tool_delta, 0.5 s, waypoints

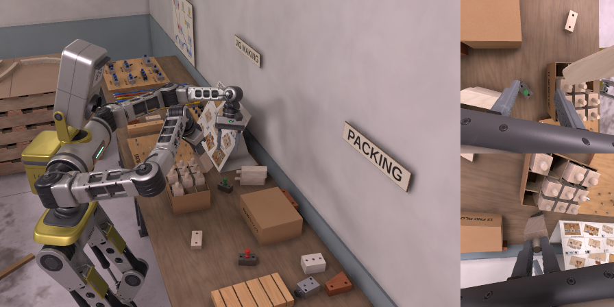R -119 853 1409, 25 89 38, -71 -10 70, 15. L -10 902 1508, -10 93 -35, -99 -14 -8, 58. Base. Camera 1136, 0 53 85, 100 0 0

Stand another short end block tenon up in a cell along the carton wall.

R527534519523548552485 L435427537536493404500 B500500500
